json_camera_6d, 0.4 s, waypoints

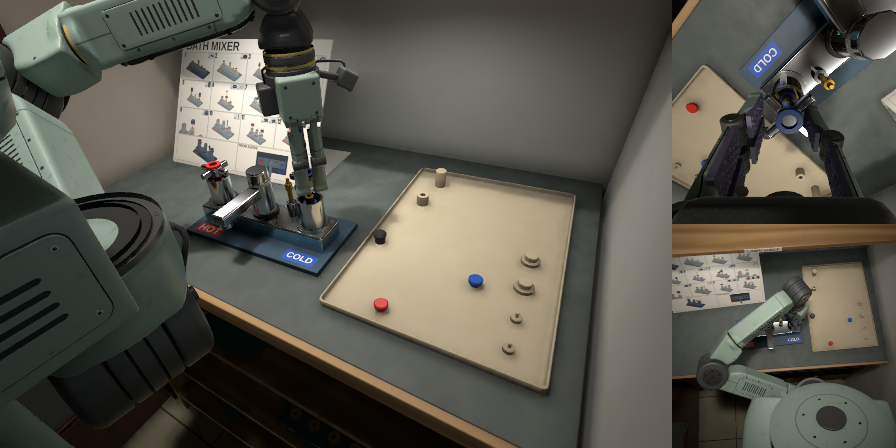R -43 -75 551, 9 80 59, -29 -55 78, 40. Base. Camera 403, -9 -80 -59
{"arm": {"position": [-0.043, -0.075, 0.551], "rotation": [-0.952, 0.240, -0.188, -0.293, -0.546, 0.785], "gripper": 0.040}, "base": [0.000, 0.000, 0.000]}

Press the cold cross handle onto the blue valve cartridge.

{"arm": {"position": [-0.043, -0.068, 0.557], "rotation": [-0.951, 0.243, -0.190, -0.296, -0.546, 0.784], "gripper": 0.032}, "base": [0.000, 0.000, 0.000]}
